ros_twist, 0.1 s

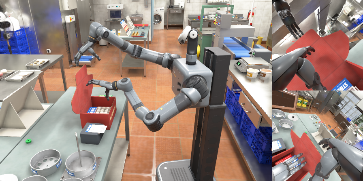R 684 -156 416, -13 -3 -99, 98 16 -14, 96, tips 17 -26 116, 30 119 116, 6 119 117, -19 119 113. L 643 -121 210, 63 -16 -76, -71 28 -65, 96, tips 17 37 106, 32 -130 106, 6 -131 107, -20 -130 104. Base. Camera 527 1230 852, -10 -90 -43, -99 12 -2

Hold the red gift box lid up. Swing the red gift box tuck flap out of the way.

right_twist: {linear: {x: -0.003, y: 0.001, z: -0.010}, angular: {x: 0.00, y: 0.00, z: 0.00}}
right_gripper: {position: 0.096}
right_thumb: {thumb_x: 0.000, thumb_y: -0.010, thumb_z: -0.004}
right_index: {index_x: 0.000, index_y: 0.000, index_z: 0.000}
right_middle: {middle_x: 0.000, middle_y: 0.015, middle_z: -0.010}
right_ring: {ring_x: 0.002, ring_y: 0.015, ring_z: -0.009}
left_twist: {linear: {x: 0.006, y: -0.001, z: -0.002}, angular: {x: 0.00, y: 0.00, z: 0.00}}
left_gripper: {position: 0.096}
left_thumb: {thumb_x: 0.000, thumb_y: 0.000, thumb_z: 0.000}
left_index: {index_x: 0.000, index_y: 0.000, index_z: 0.000}
left_middle: {middle_x: 0.000, middle_y: 0.000, middle_z: 0.000}
left_ring: {ring_x: 0.000, ring_y: 0.000, ring_z: 0.000}
cmd_vel: {linear: {x: 0.000, y: 0.000}, angular: {z: 0.00}}
